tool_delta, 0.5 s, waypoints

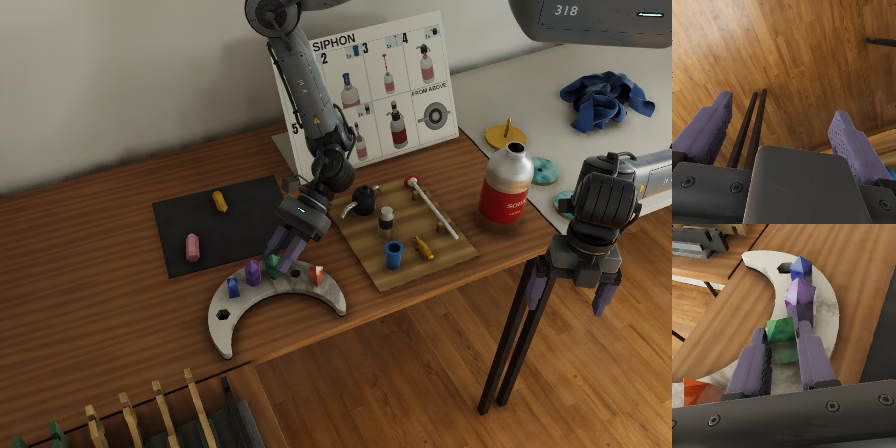R -113 948 802, -53 50 -68, -79 0 61, 27. L 373 841 626, -4 99 -11, -99 -3 11, 94. Base. Camera 1781, 0 72 69, 100 0 0

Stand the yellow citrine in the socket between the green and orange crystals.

R504500474500499499500 L500500500 B500500500
